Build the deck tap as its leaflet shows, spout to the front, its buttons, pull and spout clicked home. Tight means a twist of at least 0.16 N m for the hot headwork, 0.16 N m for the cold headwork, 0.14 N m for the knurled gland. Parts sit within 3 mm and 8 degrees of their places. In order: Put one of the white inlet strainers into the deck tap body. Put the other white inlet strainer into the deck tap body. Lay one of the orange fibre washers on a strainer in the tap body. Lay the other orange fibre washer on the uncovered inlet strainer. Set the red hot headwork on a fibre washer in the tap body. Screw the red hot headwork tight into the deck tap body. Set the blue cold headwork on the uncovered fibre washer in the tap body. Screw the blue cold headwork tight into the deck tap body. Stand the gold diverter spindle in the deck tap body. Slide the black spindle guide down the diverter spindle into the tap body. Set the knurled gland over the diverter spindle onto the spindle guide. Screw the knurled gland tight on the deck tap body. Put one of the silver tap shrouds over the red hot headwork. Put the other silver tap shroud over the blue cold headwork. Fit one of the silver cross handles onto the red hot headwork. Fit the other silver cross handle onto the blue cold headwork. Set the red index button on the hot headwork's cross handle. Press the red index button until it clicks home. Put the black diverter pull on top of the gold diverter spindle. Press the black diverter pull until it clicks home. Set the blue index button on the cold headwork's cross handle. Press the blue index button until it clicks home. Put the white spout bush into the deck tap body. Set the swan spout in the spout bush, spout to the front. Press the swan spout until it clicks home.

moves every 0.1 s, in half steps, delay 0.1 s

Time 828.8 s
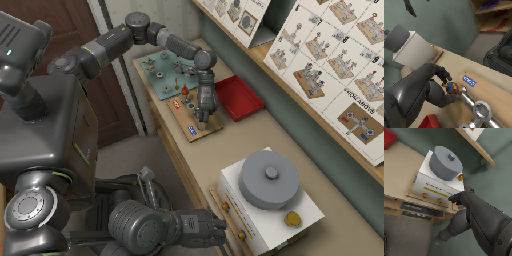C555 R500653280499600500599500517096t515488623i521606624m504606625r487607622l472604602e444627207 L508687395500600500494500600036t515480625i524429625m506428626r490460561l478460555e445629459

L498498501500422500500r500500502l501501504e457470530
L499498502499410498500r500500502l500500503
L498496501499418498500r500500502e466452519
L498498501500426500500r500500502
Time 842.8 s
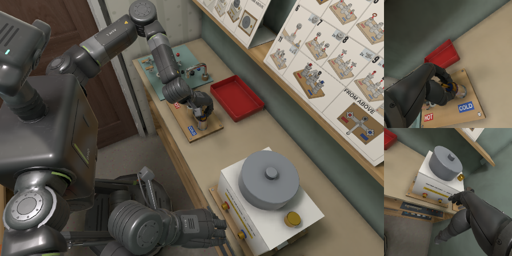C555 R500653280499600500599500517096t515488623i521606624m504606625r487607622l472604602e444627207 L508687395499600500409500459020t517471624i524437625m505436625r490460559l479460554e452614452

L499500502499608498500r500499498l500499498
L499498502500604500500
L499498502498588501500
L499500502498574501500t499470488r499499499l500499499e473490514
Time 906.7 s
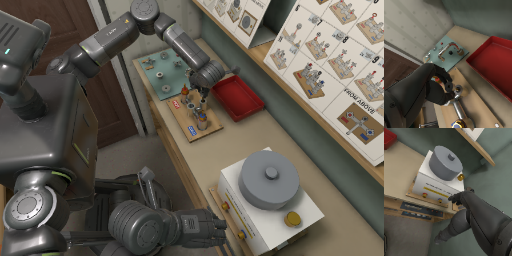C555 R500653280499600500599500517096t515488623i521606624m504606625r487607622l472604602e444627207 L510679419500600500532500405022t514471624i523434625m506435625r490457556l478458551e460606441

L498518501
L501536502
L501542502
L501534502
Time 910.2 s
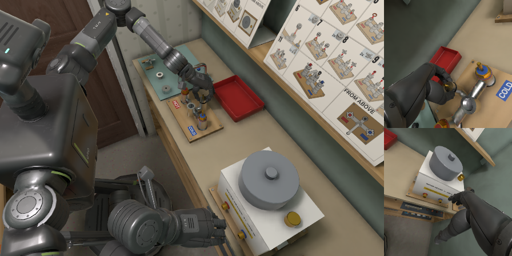C555 R500653280500600500599500517096t515488623i521606624m504606625r487607622l472604602e444627207 L509688419500600501400500502021t515471625i523434625m506435625r490457556l478458551e429614468

L498500501498566501500
L498500501500562500500
L498500501500564500500e499526504
Re502506501 L499498502500566500500e502548506
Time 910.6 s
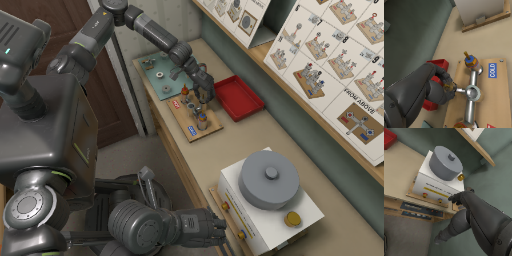C555 R500653280499600500599500517096t515488623i521606624m504606625r487607622l472604602e444627207 L509688420500600500411500546021t515471625i523434625m506435625r490457556l478458551e425614469

L499498502500566500500e507560504
Re496492499 L501498502500572500500e520558496
L500498500500586500500e541556483
L500498500498600499500
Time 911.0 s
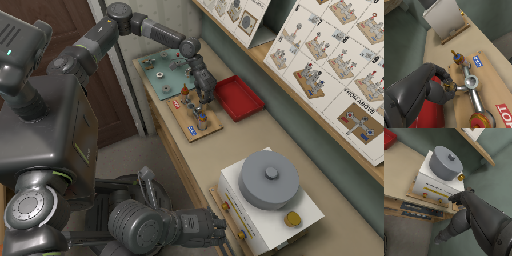C555 R500652280500600500599500517096t515488623i521606624m504606625r487607622l472604602e444628207 L510688420499600501443499582021t515471625i523434626m506435625r490457556l478458551e427625470

L500500500498610499500t501475491i498514495
L500498500499600498500t500484495i499509497m500508497
L498498501500562500500t500496499i500502499m500502499
L498498501502526499500t500501500i500499500m500499500
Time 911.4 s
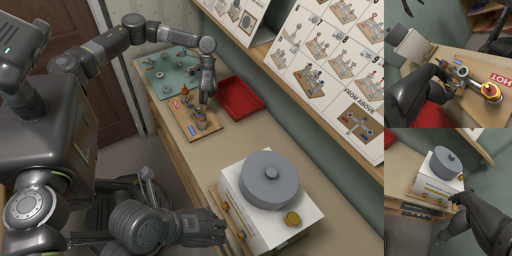C555 R500653280499600500599500517096t515488623i521606624m504606625r487607622l472604602e444627207 L510689420500600499509501600022t515471625i524434625m506435625r490457556l478458551e440632463

Lt500501500i500498500m500498500
Lt500502500i500498500m500498500
L498498501500500500500t500502500i500498500m500498500
Lt500506500i500495500m500495500r500501502l500501501
Lt500505500i500497500m500495500r500504504l501502505
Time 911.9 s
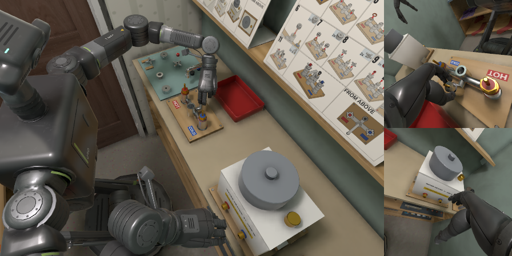C555 R500653280500600500599500517096t515488623i521606624m504606625r487607622l472604602e444627207 L510688420500600500514500599028t515474625i524431625m506432625r490457556l478458551e443632461

Lt500503500m500498500r500501505l500501504
L498498501500486500500r500501503l501502504
L498498501500446500500r500499504l501501504e459488529
L496500501500410500500l501501504
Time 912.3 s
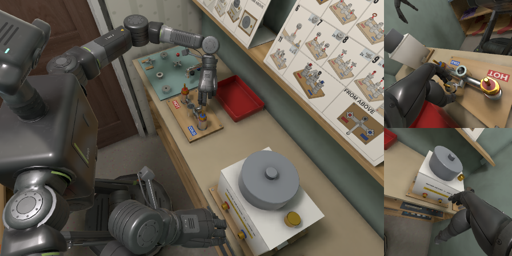C555 R500653280499600500599501517096t515488623i521606624m504606625r487607622l472604602e444627207 L510689420500600500507500600035t515478625i524428625m506428625r490459561l478461556e440631463

L494498502500392500500r500500503
L496496499499394498500r500500502e429472534
L498496499499404498500
L499496496499418498500r500501501
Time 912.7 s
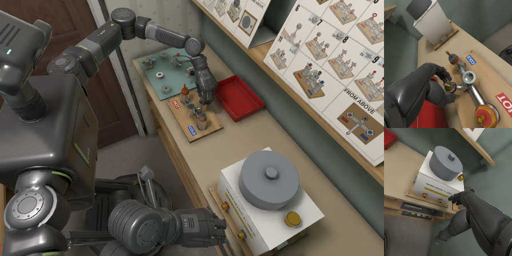C555 R500652280500600500599500517096t515488623i521606624m504606625r487607622l472604602e444627207 L509689420499600501446499584035t515478625i524428625m506428625r490459565l479461559e428628469

L499498498500424500500r500501501
L499498498500426500500
L499498498500426500500
L500498500500426500500
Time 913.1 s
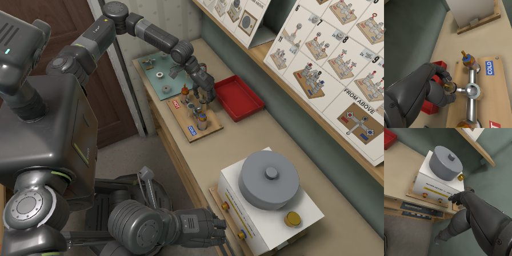C555 R500653280499600500599500517096t515488623i521606624m504606625r487607622l472604602e444627207 L509688420499600501410499544035t515478625i524428625m506428625r490460566l479461559e423624471

L502498499499418498500
L502498499499410498500
L502498499500402500500
L502498501502392499500
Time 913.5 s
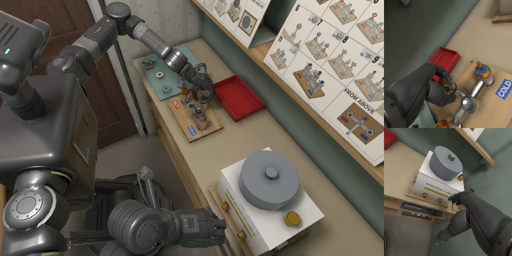C555 R500653280500600500599500517096t515488623i521606624m504606625r487607622l472604602e444627207 L509688419500600499402500480035t515478625i524428625m506428625r490460566l479461559e430625468

L502498501502388499500
L502498499502384499500e593506441
L501500502501384502500
L500498500501386502500e582494431
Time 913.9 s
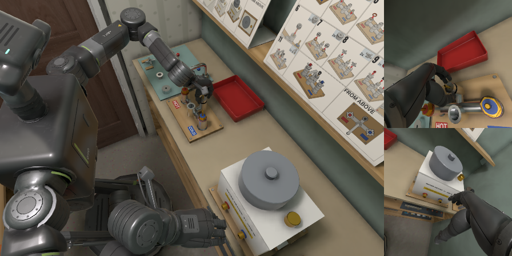C555 R500653280500600500599500517096t515488623i521606624m504606625r487607622l472604602e444627207 L510688420501600500444500417035t515478625i524428625m506428625r490460566l479461559e447627458

L498502501499386504500t500494500i500505500m500505500e574466427
L498498501501384502500e563460431
L496494501501408502500t500494500i500505500m500505500
L496496501501452502500t500500499i500505500m500505500
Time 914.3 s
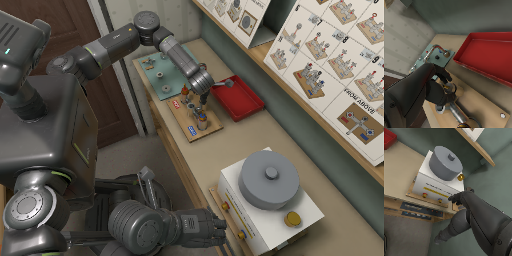C555 R500653280500600500599500517096t515488623i521606624m504606625r487607622l472604602e444627207 L510688420501600500511500401028t515475625i524432625m506432625r490460566l479461559e458622447

Li500505500m500501500
Li500505500
Lm500499500
Lt501490498i499504498m500505498r500500499
